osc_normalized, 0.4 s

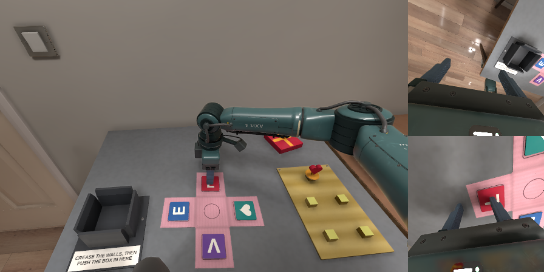R 494 -134 816, -1 0 -100, -97 24 2, 62. L 399 371 1035, -1 0 -100, 0 -100 0, 110. Base. Camera 111 -20 1303, 74 -18 -64, -24 -97 0

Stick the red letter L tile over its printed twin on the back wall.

[-0.047, -0.166, 0.189, 0.004, -0.006, 0.014, -0.12, 0.000, 0.000, 0.000, 0.000, 0.000, 0.000, -1.00, 0.000, 0.000, 0.000]
